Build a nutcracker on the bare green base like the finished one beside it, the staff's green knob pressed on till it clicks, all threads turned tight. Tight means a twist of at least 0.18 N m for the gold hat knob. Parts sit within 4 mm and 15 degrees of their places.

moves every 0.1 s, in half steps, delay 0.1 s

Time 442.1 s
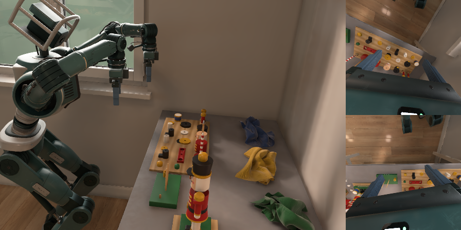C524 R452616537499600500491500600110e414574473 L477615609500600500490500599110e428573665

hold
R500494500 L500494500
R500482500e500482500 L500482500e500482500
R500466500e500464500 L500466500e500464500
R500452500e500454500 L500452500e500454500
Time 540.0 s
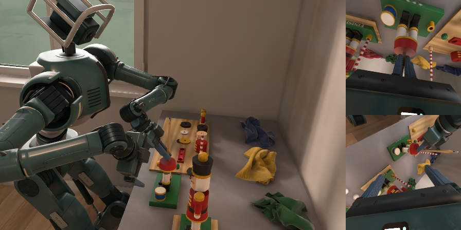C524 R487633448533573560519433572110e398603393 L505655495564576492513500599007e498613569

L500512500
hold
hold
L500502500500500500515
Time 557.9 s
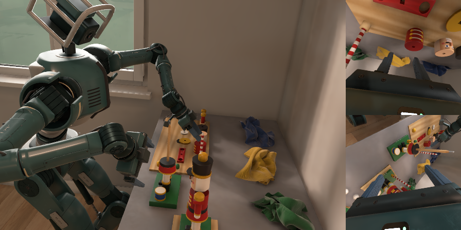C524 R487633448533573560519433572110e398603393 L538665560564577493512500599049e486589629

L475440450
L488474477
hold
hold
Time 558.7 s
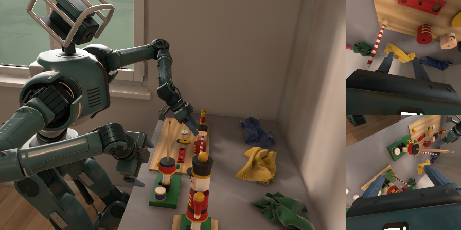C524 R487633448533573560519433572110e398603393 L535657554564577493512500599061e487587627

L510560561e474524538
L511562557
L510552541500498500500
L509538526
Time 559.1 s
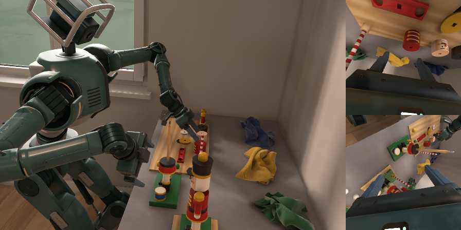C524 R487633448533573560519433572110e398603393 L537670566564577493512500599073e483592634

L506520511
L503508505
hold
hold
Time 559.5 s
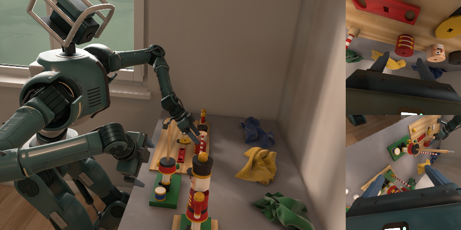C524 R487633448533573560519433572110e398603393 L538673568564577493511500599073e482594634

L509522498
L517544497500498500500
L519552498500496500500
L516544499500496500500
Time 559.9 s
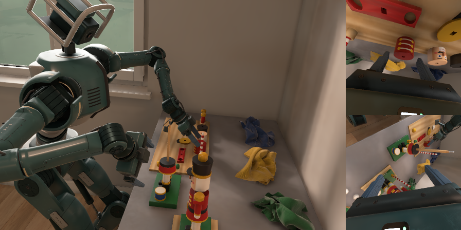C524 R487633448533573560519433572110e398603393 L540678568564577494510500599073e484597632

L509526498e511510484
hold
L500500500
L500500502500500500473
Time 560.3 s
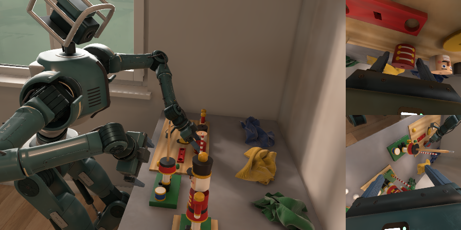C524 R487633448533573560519433572110e398603393 L542684568564577495509500600073e486600629

hold
hold
hold
hold
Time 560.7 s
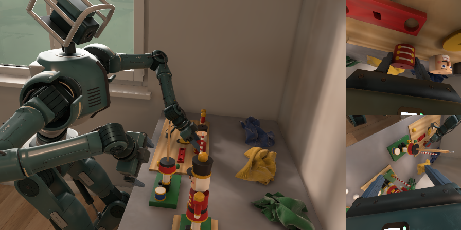C524 R487633448533573560519433572110e398603393 L542684568564577495509500600055e486600629

hold
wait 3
L497474493
L491446482
L482422466
